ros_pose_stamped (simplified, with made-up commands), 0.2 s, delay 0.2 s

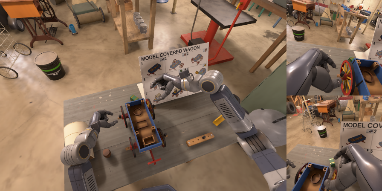R 577 -3 220, -11 67 -74, 99 15 -1, 41, tips 15 8 124, 15 85 125, 6 44 74, -10 40 66, -22 39 60. L 522 207 129, 32 -69 -65, -91 -41 -1, 17, tips 15 -24 124, 15 -70 125, 7 -43 72, -10 -41 64, -21 -39 58. Base. Camera 204 122 731, 57 -10 -81, -16 -99 2
right_pose: {position: {x: 0.5766, y: -0.0029, z: 0.2201}, orientation: {x: -0.610, y: -0.705, z: -0.233, w: 0.277}}
right_gripper: {position: 0.0412}
right_thumb: {thumb_x: 0.0147, thumb_y: 0.0081, thumb_z: 0.1242}
right_index: {index_x: 0.0151, index_y: 0.0851, index_z: 0.1255}
right_middle: {middle_x: 0.0061, middle_y: 0.0435, middle_z: 0.0742}
right_ring: {ring_x: -0.0103, ring_y: 0.0403, ring_z: 0.0659}
right_little: {little_x: -0.0216, little_y: 0.0392, little_z: 0.0596}
left_pose: {position: {x: 0.5222, y: 0.2072, z: 0.1286}, orientation: {x: 0.761, y: -0.493, z: 0.357, w: 0.222}}
left_gripper: {position: 0.0170}
left_thumb: {thumb_x: 0.0151, thumb_y: -0.0242, thumb_z: 0.1239}
left_index: {index_x: 0.0152, index_y: -0.0697, index_z: 0.1254}
left_middle: {middle_x: 0.0065, middle_y: -0.0428, middle_z: 0.0717}
left_ring: {ring_x: -0.0098, ring_y: -0.0409, ring_z: 0.0636}
left_little: {little_x: -0.0212, little_y: -0.0388, little_z: 0.0580}
base: {forward: 0.0000, left: 0.0000, turn_left: 0.000}

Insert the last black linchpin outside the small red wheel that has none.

right_pose: {position: {x: 0.5765, y: -0.0030, z: 0.2202}, orientation: {x: -0.609, y: -0.705, z: -0.233, w: 0.277}}
right_gripper: {position: 0.0411}
right_thumb: {thumb_x: 0.0147, thumb_y: 0.0084, thumb_z: 0.1242}
right_index: {index_x: 0.0151, index_y: 0.0853, index_z: 0.1257}
right_middle: {middle_x: 0.0061, middle_y: 0.0436, middle_z: 0.0740}
right_ring: {ring_x: -0.0104, ring_y: 0.0405, ring_z: 0.0656}
right_little: {little_x: -0.0210, little_y: 0.0393, little_z: 0.0591}
left_pose: {position: {x: 0.4960, y: 0.1467, z: 0.1793}, orientation: {x: 0.739, y: -0.527, z: 0.347, w: 0.238}}
left_gripper: {position: 0.0237}
left_thumb: {thumb_x: 0.0152, thumb_y: -0.0196, thumb_z: 0.1239}
left_index: {index_x: 0.0150, index_y: -0.0740, index_z: 0.1253}
left_middle: {middle_x: 0.0065, middle_y: -0.0439, middle_z: 0.0743}
left_ring: {ring_x: -0.0098, ring_y: -0.0399, ring_z: 0.0659}
left_little: {little_x: -0.0212, little_y: -0.0388, little_z: 0.0592}
base: {forward: -0.0001, left: -0.0002, turn_left: 0.000}
